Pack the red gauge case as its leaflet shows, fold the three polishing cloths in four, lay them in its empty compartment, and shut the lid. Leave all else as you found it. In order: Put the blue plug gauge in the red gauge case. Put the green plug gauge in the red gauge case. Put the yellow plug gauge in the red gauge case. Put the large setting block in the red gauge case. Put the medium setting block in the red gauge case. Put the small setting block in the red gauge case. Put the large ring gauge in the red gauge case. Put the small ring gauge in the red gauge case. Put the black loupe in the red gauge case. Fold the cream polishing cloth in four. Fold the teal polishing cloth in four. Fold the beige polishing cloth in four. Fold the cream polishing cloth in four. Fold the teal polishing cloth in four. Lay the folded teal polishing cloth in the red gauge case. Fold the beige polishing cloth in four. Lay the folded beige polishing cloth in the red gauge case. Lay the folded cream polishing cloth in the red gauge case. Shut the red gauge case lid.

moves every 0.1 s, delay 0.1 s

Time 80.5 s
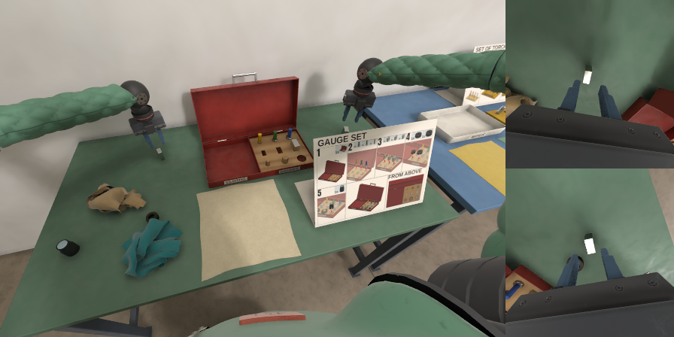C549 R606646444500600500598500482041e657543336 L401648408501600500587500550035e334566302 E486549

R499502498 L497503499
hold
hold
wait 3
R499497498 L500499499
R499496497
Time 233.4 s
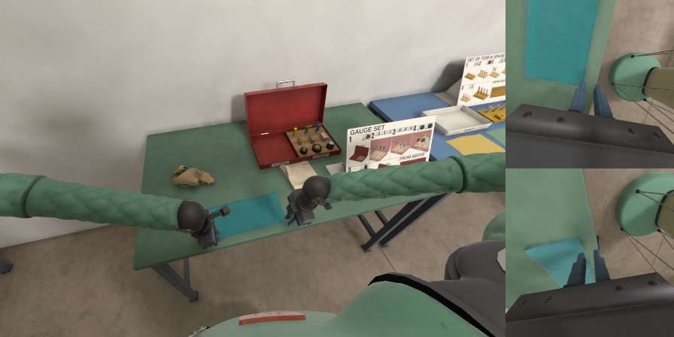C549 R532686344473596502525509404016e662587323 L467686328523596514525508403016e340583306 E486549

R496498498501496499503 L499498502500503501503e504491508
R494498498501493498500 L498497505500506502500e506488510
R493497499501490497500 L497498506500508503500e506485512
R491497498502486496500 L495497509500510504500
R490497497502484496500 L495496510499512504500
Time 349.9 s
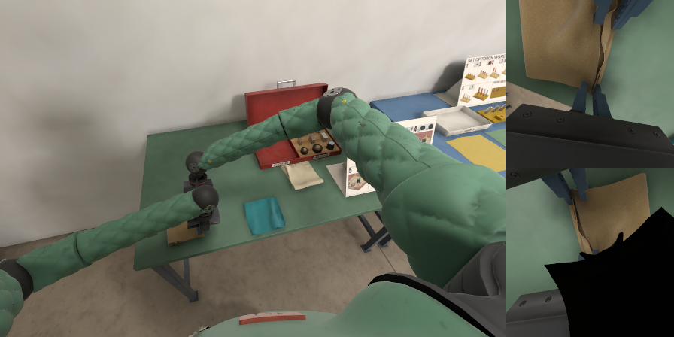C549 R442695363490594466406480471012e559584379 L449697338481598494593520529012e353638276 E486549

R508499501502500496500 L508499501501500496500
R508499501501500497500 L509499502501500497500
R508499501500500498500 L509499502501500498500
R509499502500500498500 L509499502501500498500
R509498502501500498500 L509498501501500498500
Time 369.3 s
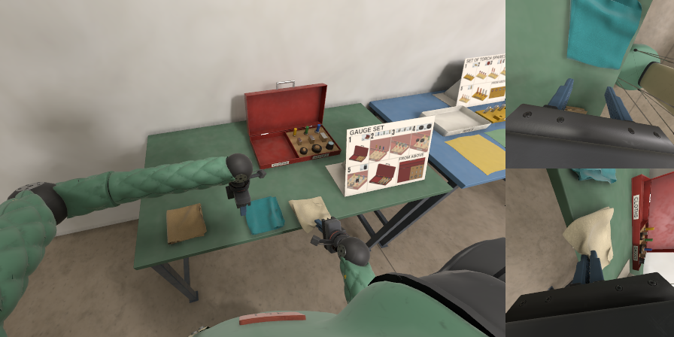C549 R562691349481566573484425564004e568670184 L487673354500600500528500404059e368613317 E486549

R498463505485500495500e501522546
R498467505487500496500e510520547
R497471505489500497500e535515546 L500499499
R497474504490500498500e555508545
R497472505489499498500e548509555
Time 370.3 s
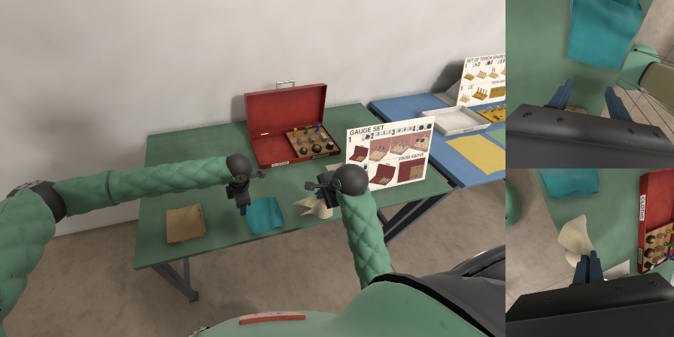C549 R556660361492594534477465591004e598681246 L487674353500600500528500404059e368612317 E486549

R483492540490500498500e543477589
R481495542490500498500e537471585
R482496540491500499500e530469578
R484497536493500499500e523470566
R486497529495499499500e515475552
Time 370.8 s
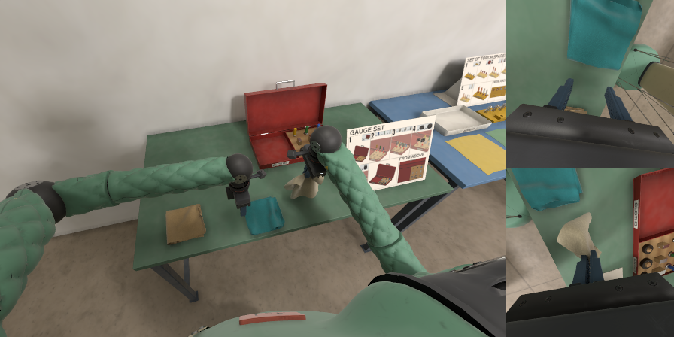C549 R548657382497598518476482595004e617666286 L487673352499600500528500404059e367612316 E486549

R489497519496499500500e507482536
R493498510e501490521
R497498504e499496511
R499499500500500500500e498499506
hold
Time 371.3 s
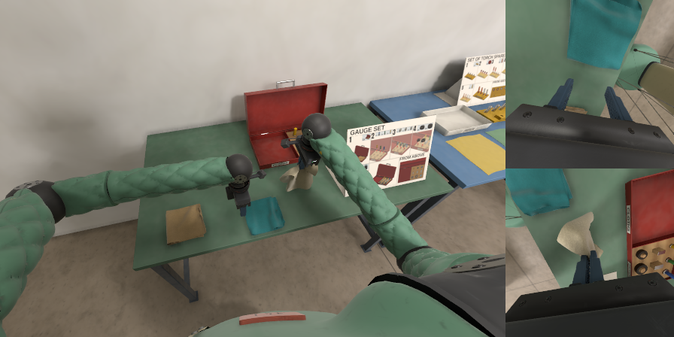C549 R545657388497599514475486596004e620661296 L487673352500600500528500404059e367612316 E486549

hold
hold
R499498499
R499498499
hold
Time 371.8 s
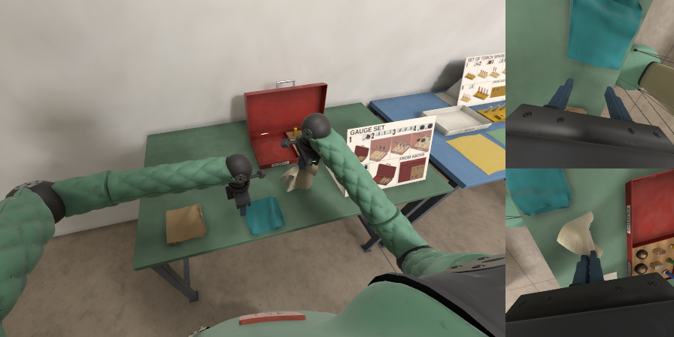C549 R545657388497599514475486596004e620661296 L487673352500600500528500404059e367612316 E486549

hold
hold
hold
hold
hold
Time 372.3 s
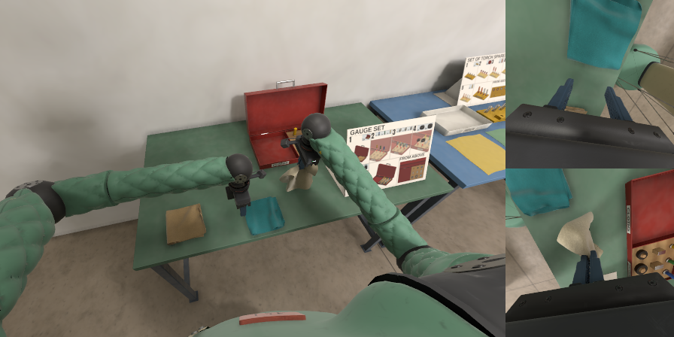C549 R545657388497599514475486596004e620661296 L487673352500600500528500404059e367612316 E486549

hold
hold
hold
R497499503498500500500e498496511
R494500509497500499500e499490521
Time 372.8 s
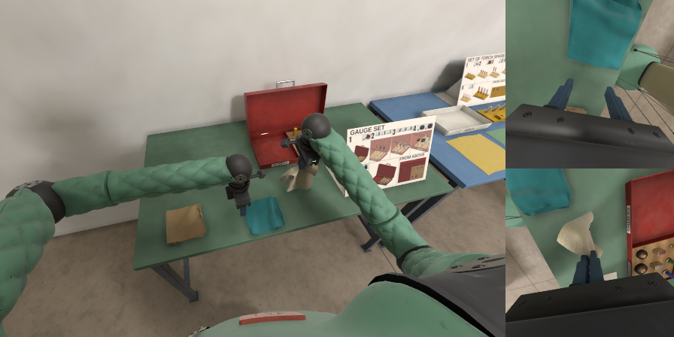C549 R545657389497599513475487596004e620661297 L487673352500600500528500404059e367612316 E486549

R492501518495500498500e503481534
R490503526492500498500e505472544
R488503534490500498500e502465553
R486503538489500498500e498460558
R485503538489500498500e494458558
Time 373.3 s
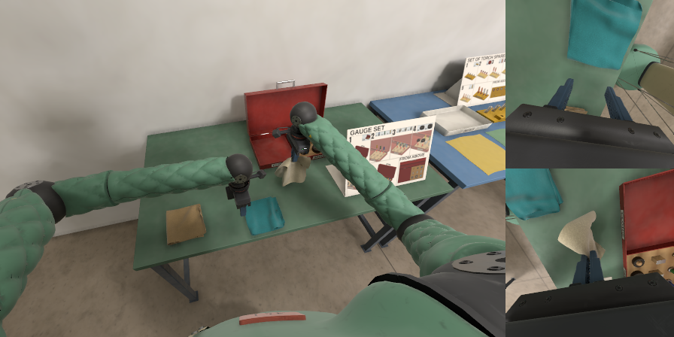C549 R539660404501600497475503597003e622645320 L487673352499600500528500404059e367612316 E486549

R486503536489500498500e490458554
R488504532489500498500e485462548
R490505530489500497500e481466543
R492506527490500497500e479469539
R493506525490500498500e478471536
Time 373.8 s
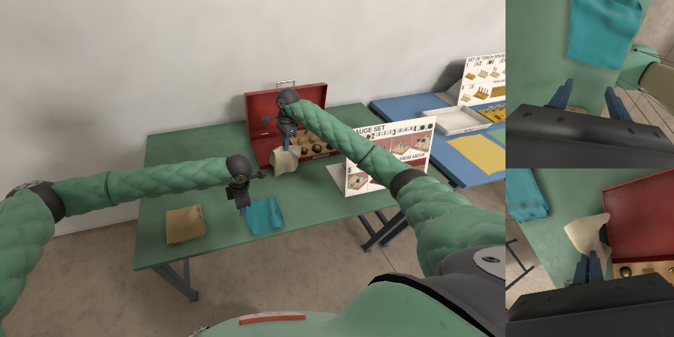C549 R533664422506597476476525594003e616625343 L487673351500600500528500404059e367612315 E486549

R494508523491501498500e475475532
R493509521492500498500e471480529
R493511519492500498500e469483525
R494512517493500498500e468484524
R495513516494500498500e468484523
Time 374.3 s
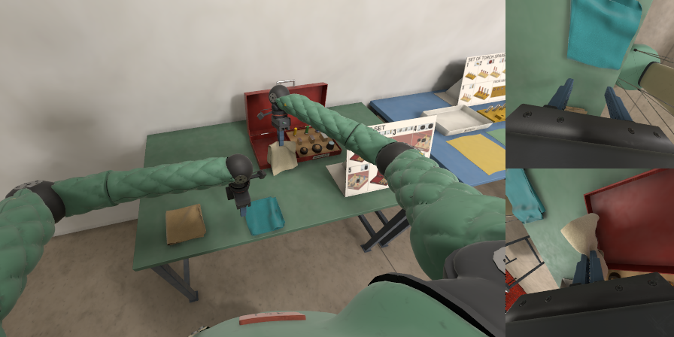C549 R530670433510591460477541588003e605614356 L487673351500600500528500404059e367612315 E486549

R495514515495500498500e466485522
R496514513496500499500e468487519
R496514512496500499500e467487517
R497514510e468489517
R497511507499500499500e472491513
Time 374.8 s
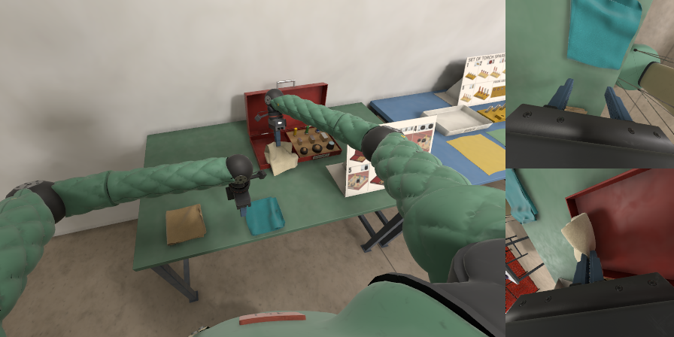C549 R528679441512587452478549584003e594606364 L487673351500600500528500404059e367612315 E486549

R498506505e476495509
R498503502499500500500
R499500500
hold
hold
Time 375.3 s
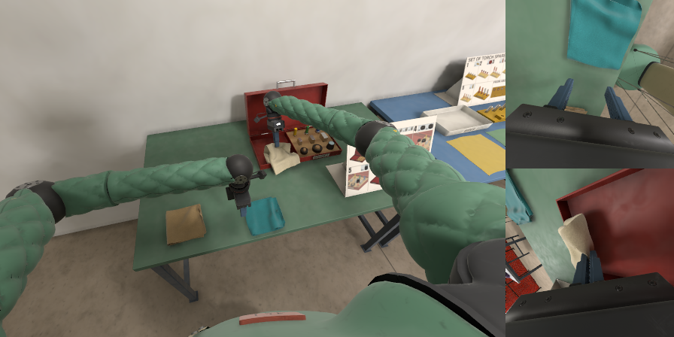C549 R528682443512586451479550584003e591605366 L487673351500600500528500404059e367612315 E486549

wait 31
R499499500501500500500
R498501502503500501500
R497504506505500501500
R497507510506500501500
R496509513507500502500
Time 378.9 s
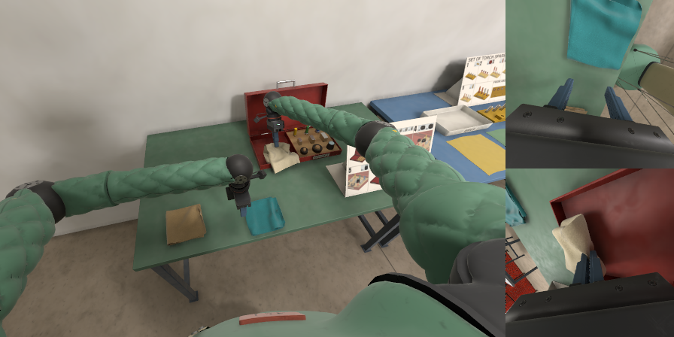C549 R527684446511589457478545587003e590605366 L487673351500600500528500404059e367612315 E486549

R495510515509500503500
R494510516510500503500
R494509517511500502500
R494508517511500502500
R494507517510500502500
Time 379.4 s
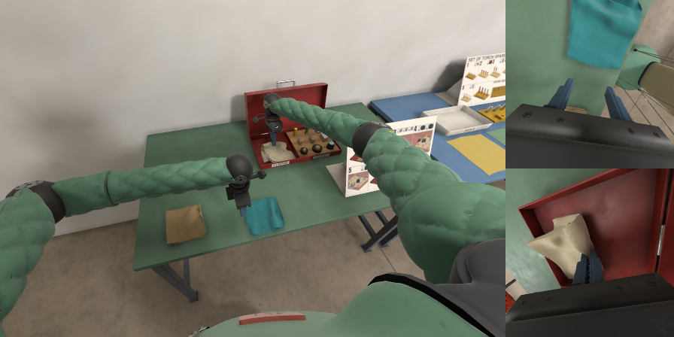C549 R525691456507596473476528593003e589606366 L487673351500600500528500404059e367612315 E486549

R494507517510500503500
R494505516510500503500
R495504514509500502500
R495504512507500501500
R496503509505500501500
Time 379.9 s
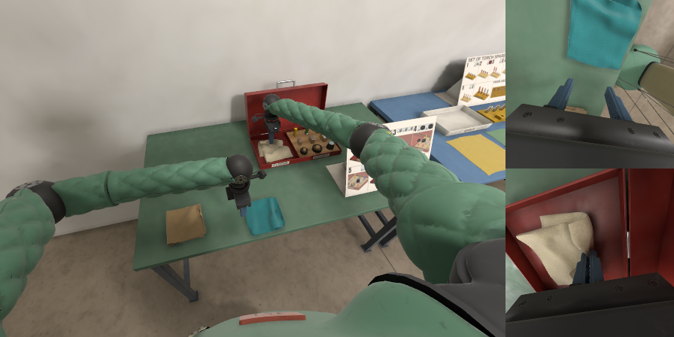C549 R522694465503599488476512596003e587607366 L487673351500600500528500404059e367612315 E486549

R498501505504500501500
R499500502
R500500499
hold
hold
hold
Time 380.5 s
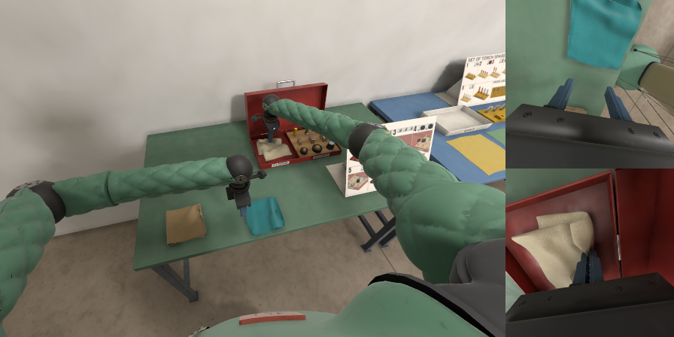C549 R521694467502600492475509597003e587607367 L487673351500600500528500404059e367612315 E486549

R501496497
R502492495
R502485492501500500500
R502477490
R504469487501499501500
R504465485501500501500
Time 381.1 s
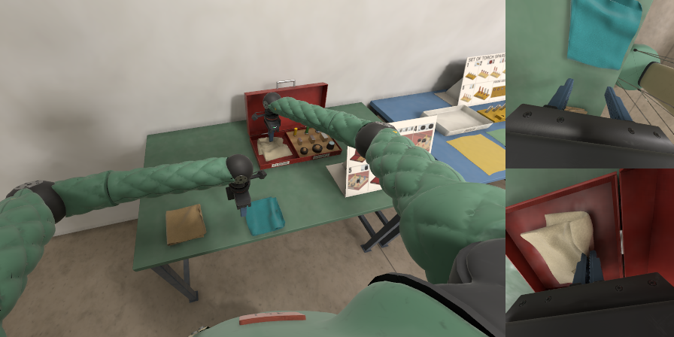C549 R523688463502600493475508597003e596604365 L487673351500600500528500404059e367612315 E486549

R505461483502500501500
R504459481502500501500
R505457479503500501500
R506457478503500500500
R508461474502500500500
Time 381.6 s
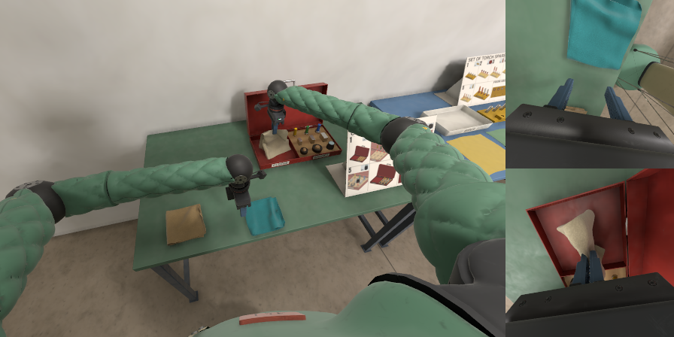C549 R526667454500600498475502597003e613597361 L487673351500600500528500404059e367612315 E486549

R508468469502500501500
R510478463502500501500
R512486458502500501500
R513493455
R514496453501500500500
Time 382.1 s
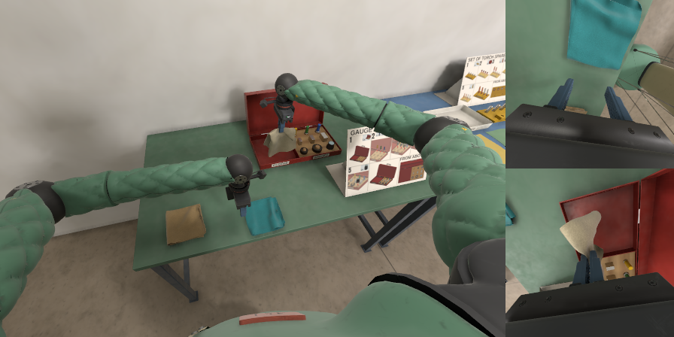C549 R531654436499600502475497597003e631593351 L487673351500600500528500404059e367612315 E486549

R514497452501500500500
R515497451501500500500
R515496451501500501500e527494479
R514497452501500501500e526492479
R514498451502500501500
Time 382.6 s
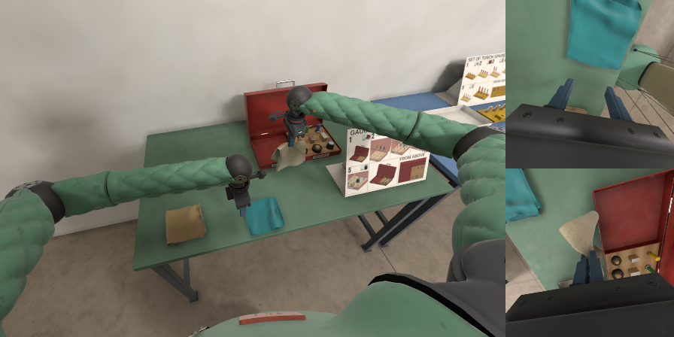C549 R539653411499600505475495597003e648589338 L487673351500600500528500404059e366612315 E486549

R515499451502500500500
R516500454502500501500
R516501454503500501500
R517503455504500501500
R518505454504500501500
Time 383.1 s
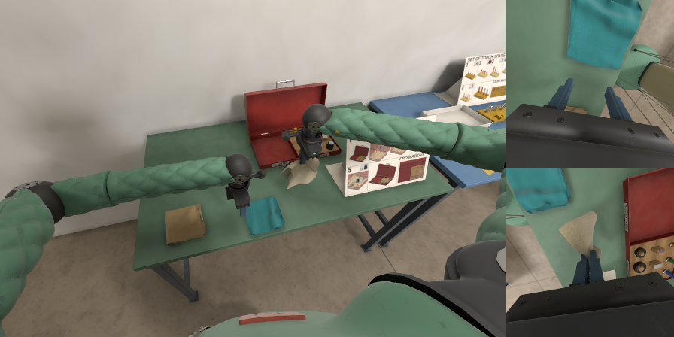C549 R548654386497599510475489596003e663584322 L487673352500600500528500404059e366612315 E486549

R518505455504500501500
R518505456505500501500
R518505456505500501500e521480471
R519506455505500501500
R518509457505500502500
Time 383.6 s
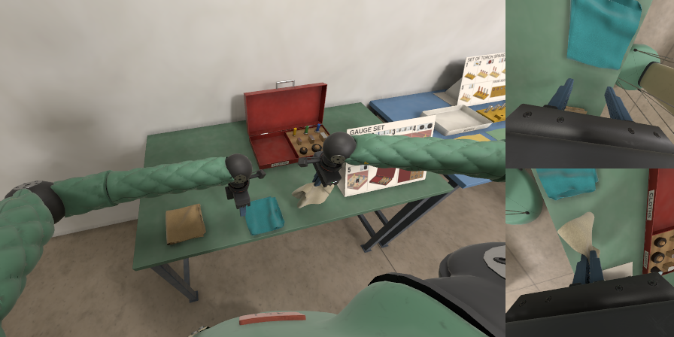C549 R558657363495598519476480595003e676574305 L486673352500600500528500404059e366612316 E486549

R516514459505500502500
R514519466504500501500
R511522474503499500500
R507522487
R502521498498500500500
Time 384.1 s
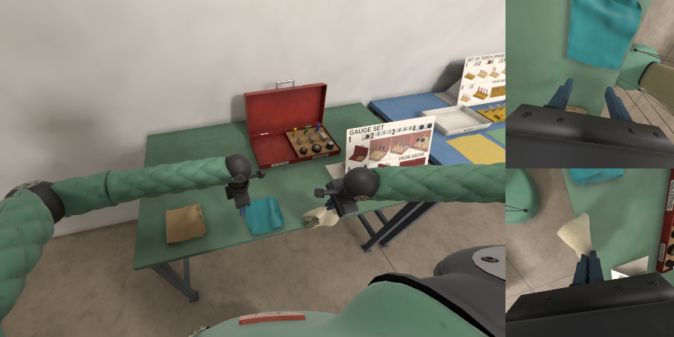C549 R566667346493596526475473593003e681568296 L486673353500600500528500404059e366612316 E486549

R498519510495500499500
R496516517494500498500
R495514520493500498500
R495513519493500498500
R495513518494500498500e486518521
